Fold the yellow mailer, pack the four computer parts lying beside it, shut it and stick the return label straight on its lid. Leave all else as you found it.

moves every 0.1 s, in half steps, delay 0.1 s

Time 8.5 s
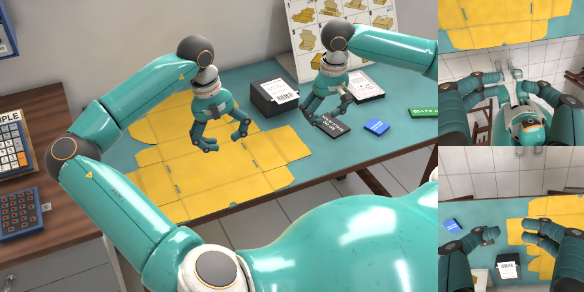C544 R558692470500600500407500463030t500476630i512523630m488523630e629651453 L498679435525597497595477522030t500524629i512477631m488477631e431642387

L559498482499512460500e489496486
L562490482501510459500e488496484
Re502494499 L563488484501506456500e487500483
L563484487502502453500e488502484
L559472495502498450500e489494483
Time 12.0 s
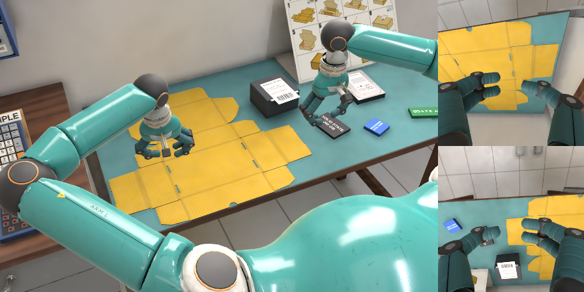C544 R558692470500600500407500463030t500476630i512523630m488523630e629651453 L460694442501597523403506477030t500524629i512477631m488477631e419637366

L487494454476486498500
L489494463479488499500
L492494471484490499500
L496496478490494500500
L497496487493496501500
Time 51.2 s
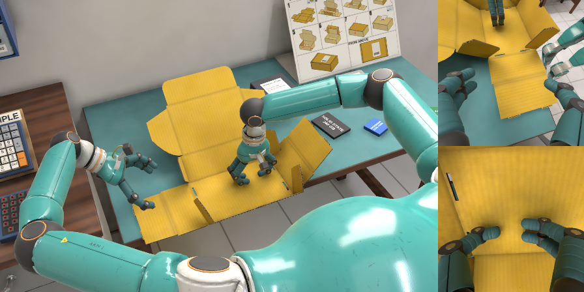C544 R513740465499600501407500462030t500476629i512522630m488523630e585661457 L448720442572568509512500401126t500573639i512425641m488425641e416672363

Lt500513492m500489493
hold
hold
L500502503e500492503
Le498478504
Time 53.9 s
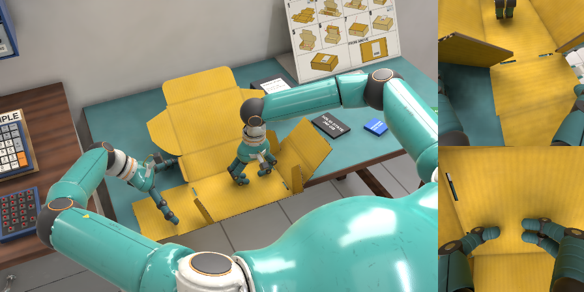C544 R513740465499600500407499462030t500476629i512523630m488523630e585661457 L464737451573568509512500401126t500602626i512398629m488399629e422672376

L515472481501500494500
L512466470501500492500
L515472471500500490500
L519490475504498492500
Rt500499502m500507504 L524508482511494494500i500501500
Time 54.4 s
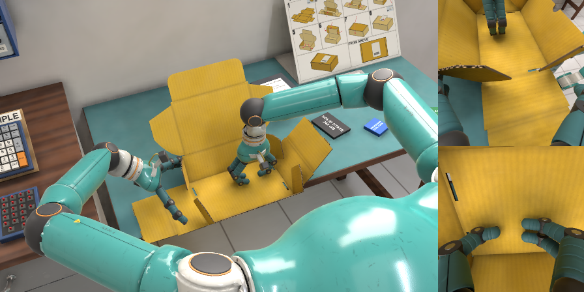C544 R513740465499600500407499462030t500476629i512523630m488523630e585661457 L469730446576564510513500401126t500602626i512397628m488399629e418669370

L529524488515492496500e488506471
L532530493516490498500
Ri500507504 L529524498510486500500
L524512502506482501500
L524508504503478500500
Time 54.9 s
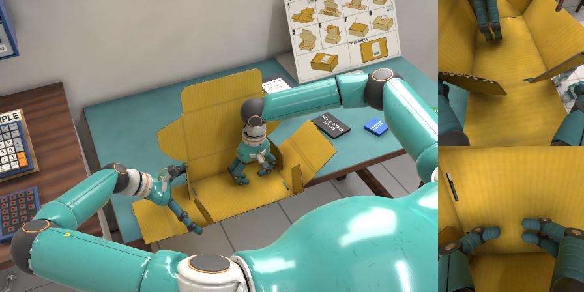C544 R513740465499600500407499462030t500476629i512523630m488523630e585661457 L476734443576560525523511403126t500602626i512399629m488399629e415670362

L525506506500480500500i500499499
L514496505495488496500
L503486500490496490500t500496504i500501500m500505503
L498484501490500490500t500495504i500501500m500506503
L495486504492500493500t500500499m500506504
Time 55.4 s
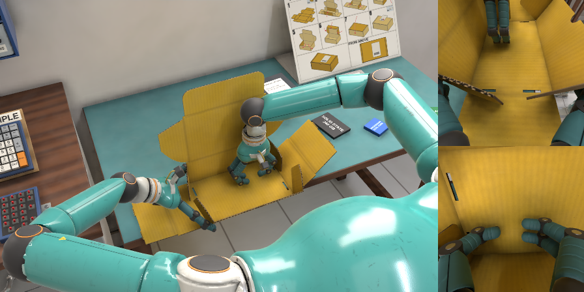C544 R513740465499600500407499462030t500476629i512523630m488523630e585661457 L479733444573558536539508408126t500601626i512399630m488400630e414669358

L495488504494500495500t500497502i500503502m500501501
L496490505495500496500t500489507i500509506m500507505e499508496
L498494504496500498500t500479513i500515510m500515509e499508496
Rm500506505 L500496503498500497500t500479512i500516510m500516509e500502500
L501498504t500483509i500518509m500515506
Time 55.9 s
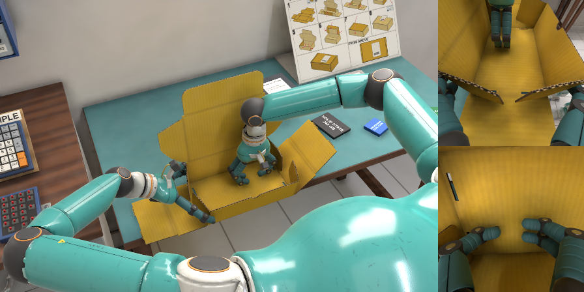C544 R513740465499600500407499462030t500476629i512523630m488523630e585662457 L478730444576556533539501408126t500592633i512406634m488411637e414670358

L505500506t500489507i500512505m500512505
L506500505497500500500t500497503i500506502m500508503
R503516500t500494502i500512504m500511504 Lt500501500i500501500m500505502
R503480498t500487503i500518504m500518504 L507500502t500503499i500499500m500503502
R505436494t500486503i500519503m500519503e504460502 Lt500504498i500498499m500502501
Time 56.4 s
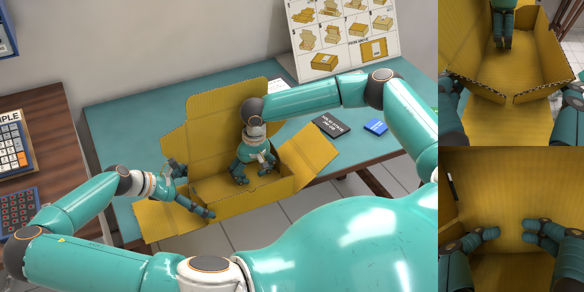C544 R513740465499600500408499462031t500476629i512524631m488524631e585661457 L478729444576556533540500408126t500585638i512415639m488417640e414669358

R502400493t500493500i500508499m500508499e506440501 Lm500500501
R503390490t500500498i500496497m500497497e509438498 Li500502502m500499500
R507398492t500503498i500492497m500493497e518444497 Li500502501m500498499
R515406496498500504500m500494498e529452498 Lt500501500i500502501
R536424505493500513500e564468501 Li500501500m500498498
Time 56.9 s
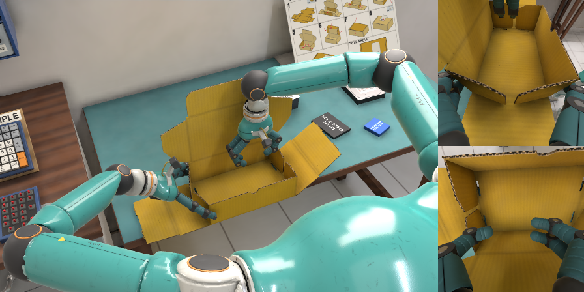C544 R515716463500600500407500462053t500465631i512535631m488536632e589648457 L479729445576556533540500408126t500590636i512413638m488415640e414669358

R560440512488500524500 Lm500498499
R582456520483500533500
R595470525481498540500 Li500500501
R602474527480500543500
R602476524480500543500e646512447
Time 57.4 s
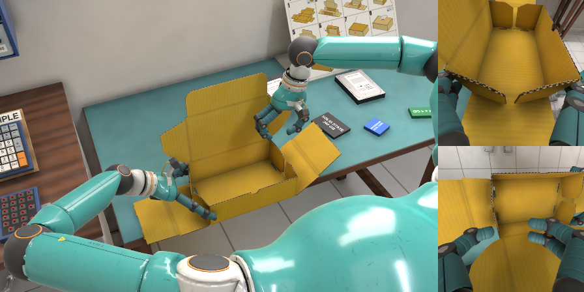C544 R531700467475596489411473463049t500466630i512532631m488532631e619645455 L479729445576556533540500408126t500592635i512412637m488413638e414669358

R601482526480500543500e623508440 Li500501501
R598492525482500539500
R587514524488500530500
R573546516492500516500
R559562515
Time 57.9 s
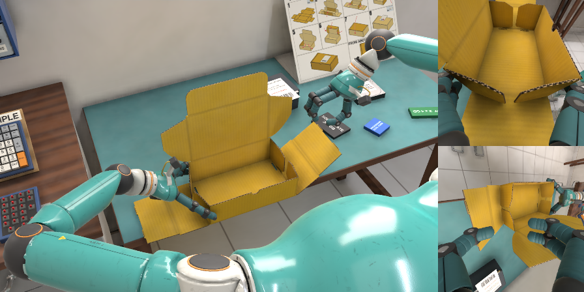C544 R558697472442578476428438470049t500466630i512532631m488532631e650648440 L479729445576556533540500408126t500591635i512410637m488413639e414669359

R551574511
R531552507500500497500
hold
R500502500
hold
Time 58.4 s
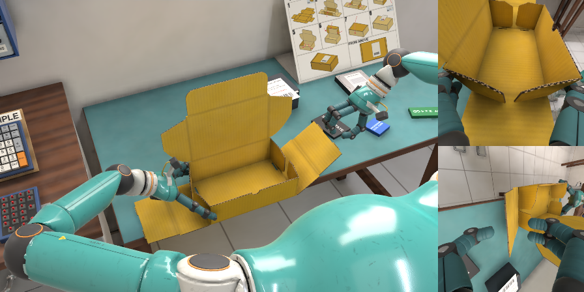C544 R568710475441577475429436470049t500466630i512532631m488532631e654652437 L479729445576556533540500408126t500591635i512410637m488413639e414669359

hold
hold
R500500497
L502498499
hold
hold
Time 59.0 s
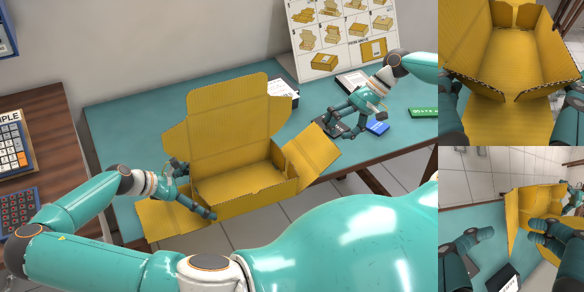C544 R568710474441577475429436470049t500466630i512532631m488532631e654651437 L479729445576556533540500408126t500591635i512410637m488413639e414669358

hold
R494526489
R486548478500500503500e498512504
R468550475e493510508
R453530476500502503500e485512514
R452492474496502511500
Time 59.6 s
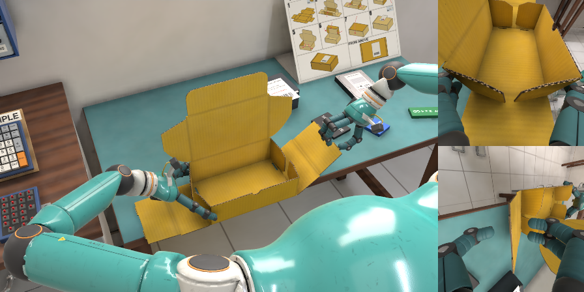C544 R565718471440576475430435471049t500466630i512532631m488532631e653654438 L479729444576556533540499408126t500591635i512410637m488413639e414669358

R461464472491500517500
R462444477492500522500
R457442477491500525500
R451452482492500522500
R446460486492500519500
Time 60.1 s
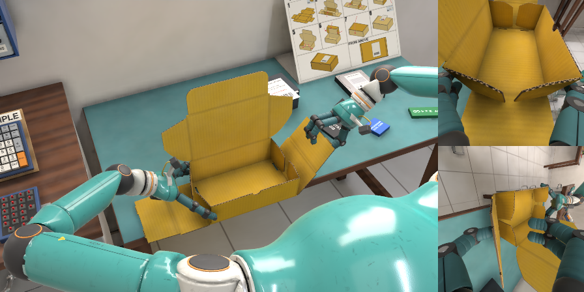C544 R552708464429564471441423475049t500466630i512532631m488532631e653654438 L479729444576556533540500408126t500592635i512410637m488413639e414669358

R440468488492500519500
R436474489490500520500e472522522
R435484487490500520500e472530522
R435492482493500518500e472544519
R440504478496500511500
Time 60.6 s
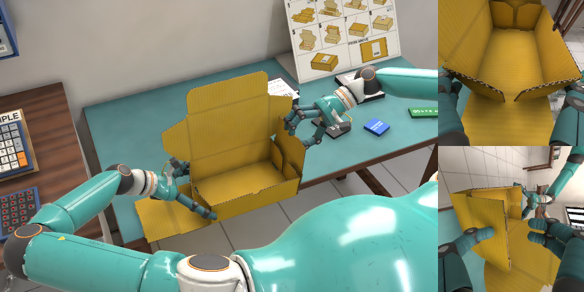C544 R535700461419548466456412482049t500466630i512532631m488532631e647660443 L479729445576556533540500408126t500592635i512410637m488413639e414669358

R448514479498500507500t500501500 L500498500
R485532494498500507500e494542499
R525542509496500508500e517556482
R545550518498502507500t500499501e526556475
R542554518499502506500t500498501e522552476
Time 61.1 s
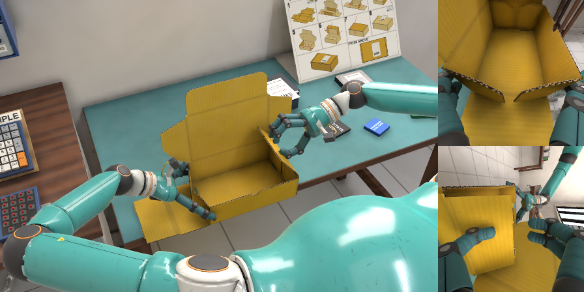C544 R528705458415540465463408485046t500469629i512532631m488532631e644672445 L479729444576556533540500408126t500592635i512410637m488413639e414669358

R529554511t500497501e511548481
R515550506502498496500t500497501e500530490
R503538500507498477500t500498501
R494524495515500461500t500500501
R491518495520500454500t500501500
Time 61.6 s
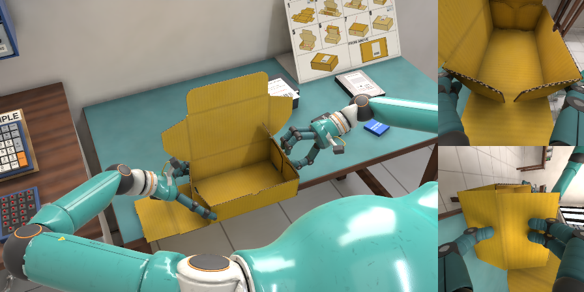C544 R535718461417544465459410483049t500466630i512532631m488532630e645679442 L479728445576556533540500408126t500592635i512409637m488413639e414669358

R491514495520500451500
R491514495521500448500m500499501
R491514495521500448500m500498501
R491518495521500448500
R492520496522498447500
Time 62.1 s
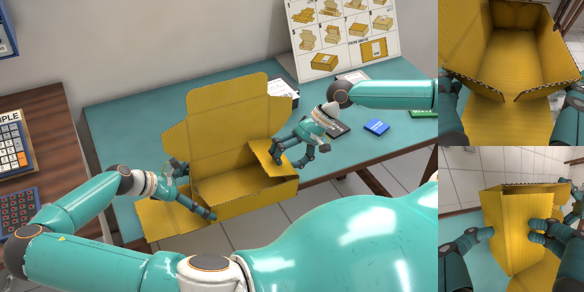C544 R533722460446581478425442469048t500467630i512532630m488532630e635665450 L479729444576556533540500408126t500592635i512409637m488413639e414669358

R493524498521498448500e415472531
R496528498519500452500
R498532497518500455500m500501501
R499536498517500459500m500501501
R500540500512500473500
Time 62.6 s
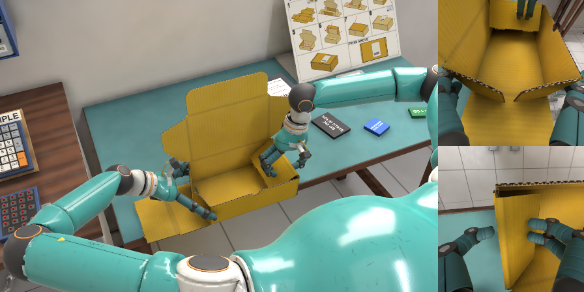C544 R532729460487599495409486462048t500467630i512532631m488532630e614659457 L479729444576556533540500408126t500592635i512410637m488413639e414669358

R500540500506500488500t500503499i500496500
R503526500t500504500i500499500
R504508502
R506500501t500504499i500496498m500495498
R506500501t500510496i500489496m500489496
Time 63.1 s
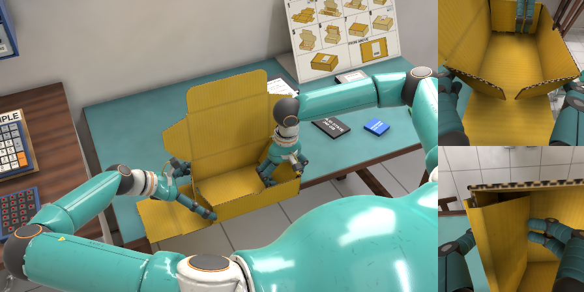C544 R533736460499600500407500462045t500470630i512532631m488532631e606662458 L479729445576556533540500408126t500591635i512410637m488413639e414669358

R504500502t500515493i500484494m500485494
R504500502t500513495i500488497m500489497
R504500502t500513495i500489498m500490498
R504498502t500511497i500491499m500493500
R504498502t500511496i500490498m500492499
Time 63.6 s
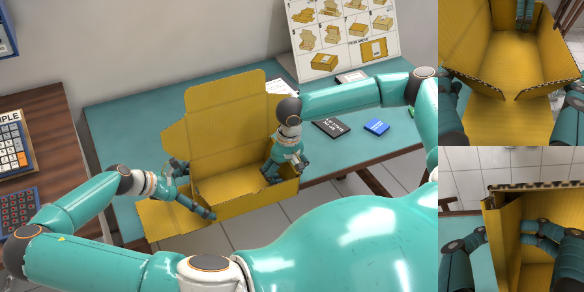C544 R535737461499600500407500462022t500480626i512520627m488519627e608662458 L479729444576556533540500408126t500591635i512410637m488413639e414669358

R504500502t500512495i500489497m500490498
R504500502t500513494i500488496m500489497
R504500502t500513494i500488496m500490497
R504498502t500512493i500489496m500490497 Li500503501
R504498502t500510495i500491497m500492498
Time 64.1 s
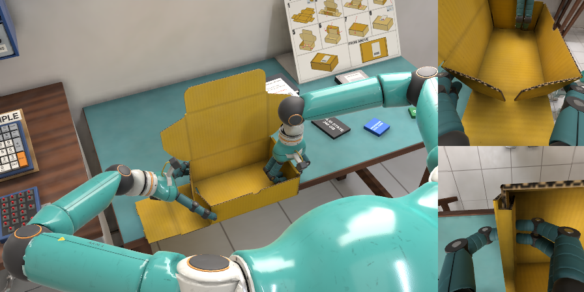C544 R536736461499600500407499462005t500489626i512511627m488511627e609662458 L479729444576556533540500408126t500591635i512409636m488413639e414669358

Rt500511495i500490497m500491498
Rt500512494i500489496m500491497
Rt500513492i500488494m500489495
Rt500514492i500487494
Rt500514491m500488494
hold
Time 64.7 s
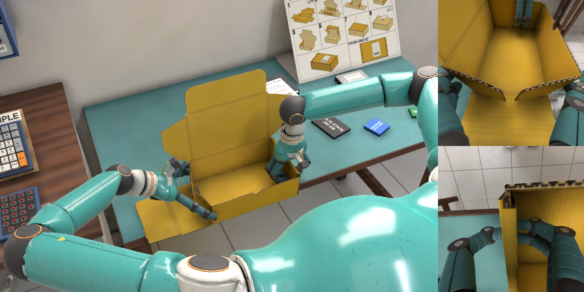C544 R537736462499600500407499462004t500489628i512511630m488511630e610662458 L479729444576556533540500408126t500591635i512410636m488413639e414669358

Rt500511493i500490494m500491495
Rt500504498i500496499m500497499
Rt500499500i500501500m500501500
Rt500498500i500502500m500502500
Rt500497499i500503499m500503499
Rt500496499i500504499m500504499
Rt500489501i500510500m500510500
Rt500491502i500508501m500508501
